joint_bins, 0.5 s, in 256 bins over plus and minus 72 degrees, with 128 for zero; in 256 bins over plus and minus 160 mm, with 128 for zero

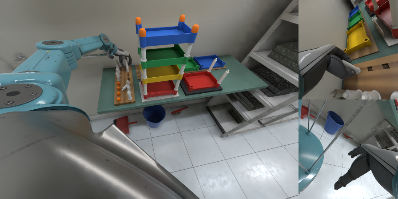R joints -6 33 -71 66 -82 -34 123, 129 -223 486, 4 -4 -100, 92 38 2, 96, tips 15 -12 123, 21 106 124, 4 106 125. L joints 77 69 -82 49 123 -47 -52, 546 588 894, 4 -1 -100, -96 27 -4, 24, tips 16 -27 124, 21 -67 125, 4 -65 125. Torso joints 296. Base. Head 38 53. Camera 131 46 1343, 47 37 -80, 62 -79 0

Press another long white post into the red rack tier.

128 128 128 128 128 128 128 255 128 128 128 128 128 128 128 128 128 121 124 131 122 133 130 121 30 128 124 128 128 131 128 128 133 128 128 128 128 128 128 128
